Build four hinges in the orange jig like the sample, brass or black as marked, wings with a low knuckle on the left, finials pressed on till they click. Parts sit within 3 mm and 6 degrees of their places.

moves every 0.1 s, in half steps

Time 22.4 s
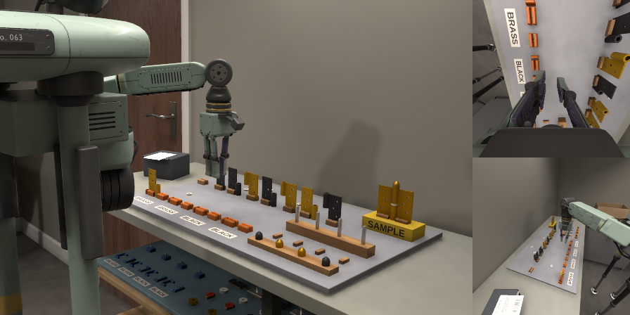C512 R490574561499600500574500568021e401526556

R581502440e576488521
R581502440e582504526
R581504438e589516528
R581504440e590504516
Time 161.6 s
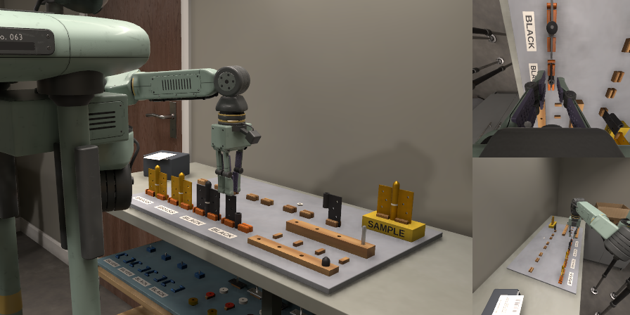C512 R496577536500600500574500568021e409528560

R524480486
R545488471
R565494459e586504518
R579496452e608508516
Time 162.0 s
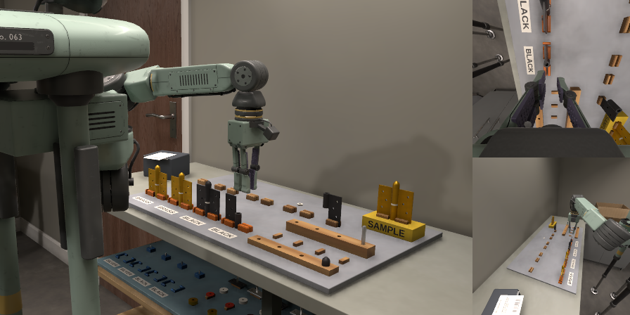C512 R508574529500600500574500568021e422526561

R583500452
R581500450
R581500450e604512496
R583502450e608524494
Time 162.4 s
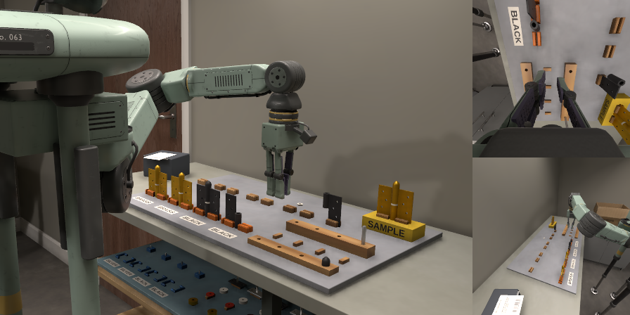C512 R526574518499600500574501568021e445526561

R583504450
R585504448
R583504450
R583506452
